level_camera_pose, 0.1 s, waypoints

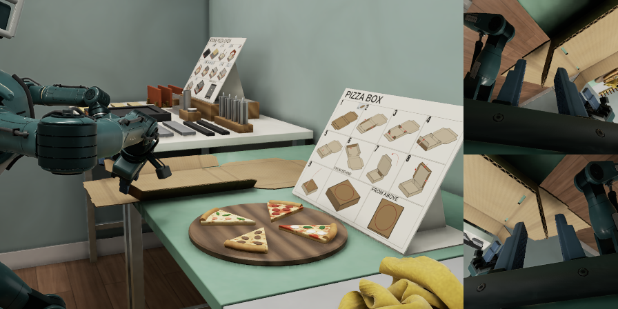R -245 343 1213, -25 74 62, -39 51 -77, 36. L -356 345 1475, 26 74 -61, 83 -50 -26, 36. Base. Camera 1198, 0 22 98, 100 0 0
R439586553475574562461551423036 L411586619526574439583450474036 B500500500

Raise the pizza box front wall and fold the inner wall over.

R439583548474573563464553423038 L411581624525575439581449471039
